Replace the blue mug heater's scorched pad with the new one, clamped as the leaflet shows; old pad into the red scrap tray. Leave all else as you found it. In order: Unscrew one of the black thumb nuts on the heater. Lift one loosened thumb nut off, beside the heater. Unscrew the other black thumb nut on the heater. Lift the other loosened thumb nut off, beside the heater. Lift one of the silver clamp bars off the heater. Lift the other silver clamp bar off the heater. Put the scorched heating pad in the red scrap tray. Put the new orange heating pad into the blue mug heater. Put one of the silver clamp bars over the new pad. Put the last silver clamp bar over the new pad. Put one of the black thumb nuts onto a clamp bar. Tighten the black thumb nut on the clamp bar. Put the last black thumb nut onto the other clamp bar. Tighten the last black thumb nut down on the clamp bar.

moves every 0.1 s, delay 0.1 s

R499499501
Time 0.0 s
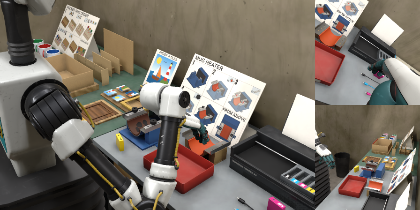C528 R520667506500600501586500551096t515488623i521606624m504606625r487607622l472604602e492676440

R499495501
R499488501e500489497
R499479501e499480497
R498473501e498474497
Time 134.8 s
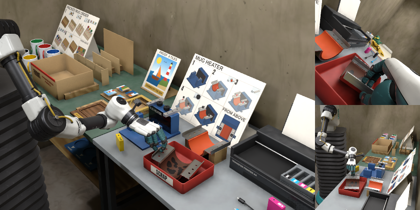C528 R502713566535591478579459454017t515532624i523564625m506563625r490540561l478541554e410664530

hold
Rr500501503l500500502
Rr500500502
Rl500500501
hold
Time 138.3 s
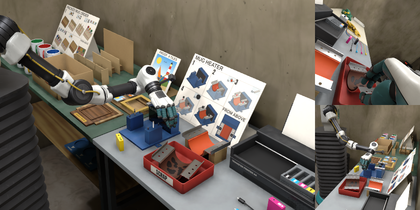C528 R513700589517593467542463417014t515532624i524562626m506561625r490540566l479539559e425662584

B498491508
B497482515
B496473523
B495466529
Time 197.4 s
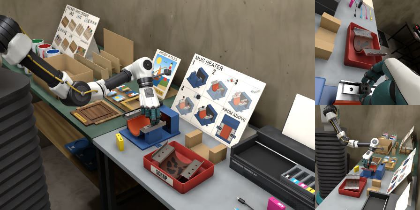C528 R496706606500600500524500403020t514529624i524564625m505563625r490543556l478542550e423665585

Ri500502500
hold
hold
hold
R498499500500477500500t501497500i500503500m500503500
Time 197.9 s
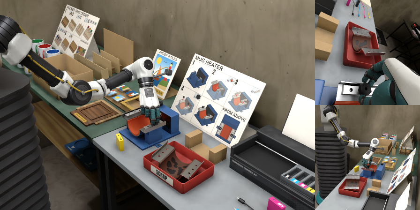C528 R496706606500600500523500403024t514527624i524567625m505565625r490543556l478542550e423664586

R499499500500454500500
R498498499500441500500t500498500i500502500m500503500
R499497499500441500500r500499501l500499501
R499498499500440499500r500499502l501497503
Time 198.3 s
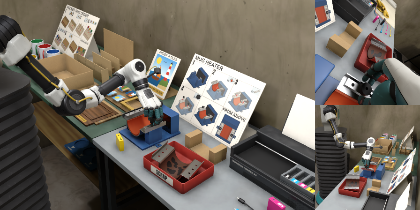C528 R496706607499600500568500426029t515524624i524569625m505568625r490543556l478542550e418670573

R499498500501440499500m501501500r500498506l500499504
R498498500501440500500r500499504l501498504
R498498501501441501500m501501500r500497504l501499505
R499498501501444501500i500501500r500499505l501499504
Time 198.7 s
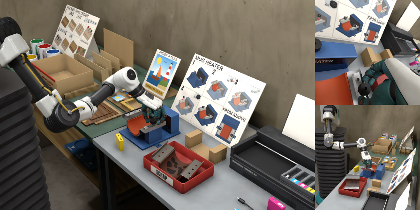C528 R496706606500600499600500501030t515524624i524569625m506569625r490541560l478540554e419666544

R499498501501446500500l500500503
R500497501501454500500r500501503
R500497501501462501500l500500501
R501498501501466501500r500500501
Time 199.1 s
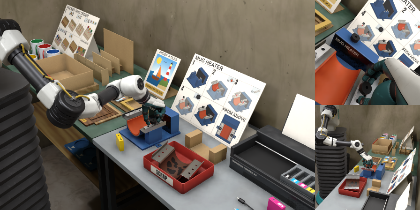C528 R496706606500600499573500569031t515524624i524570625m506570625r490540565l479539559e429646527

R501498500501468501500
R501498500501468500500
R500498500500467500500
R499498501500467500500
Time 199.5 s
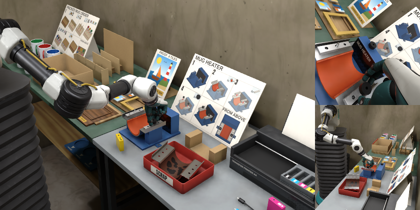C528 R496706606500600500534500594031t515524624i524570625m506570625r490540566l479539559e435639528

R499497501500464500500
R499498501500460500500
R499498501500456500500t500503500i500497500m500497500
R499498501500455500500t501504500i499498500m500498500
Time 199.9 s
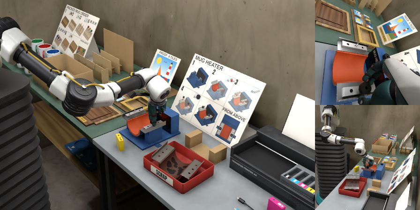C528 R497706606501600500485500599031t515524624i524570625m506570625r490540566l479539559e438644539

R499498500499456500500t500502500i500498500m500498500
R498499501499460501500t501506499i500497499m500497499
R496498501499474501500t500499500i500499500m499500500
R496497500499489500500t500499500i500499500m500500501
